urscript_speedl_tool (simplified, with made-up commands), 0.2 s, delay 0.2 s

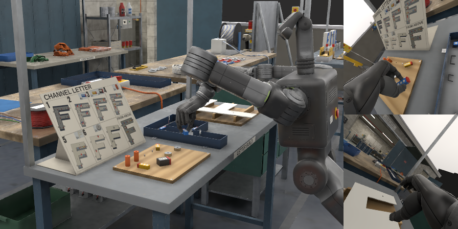R 289 407 2157, -42 77 48, -51 -64 58, 86, tips 15 -4 124, 21 98 125, 4 97 125, -12 98 122, -28 98 106. L 55 488 1626, -6 100 -2, 94 6 35, 2, tips 15 -35 124, 15 -61 125, 7 -45 63, -10 -42 56, -22 -42 51. Base. Camera 566, 0 25 97, 100 -1 0

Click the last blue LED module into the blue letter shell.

right: speedl(in_tool([0.000, 0.000, 0.000, 0.00, 0.00, 0.00]), a=5)
right: rq_move(25)
right: set_thumb([0.000, 0.000, 0.000])
right: set_index([0.000, 0.000, 0.000])
right: set_middle([0.000, 0.000, 0.000])
right: set_ring([0.000, 0.000, 0.000])
right: set_little([0.000, 0.000, 0.000])
left: speedl(in_tool([0.094, 0.181, -0.010, 0.00, 0.05, 1.24]), a=5)
left: rq_move(255)
left: set_thumb([0.000, 0.000, 0.000])
left: set_index([0.000, 0.000, 0.000])
left: set_middle([0.000, 0.000, 0.000])
left: set_ring([0.000, 0.000, 0.000])
left: set_little([0.000, 0.000, 0.000])
set_base([0.000, 0.000, 0.00])
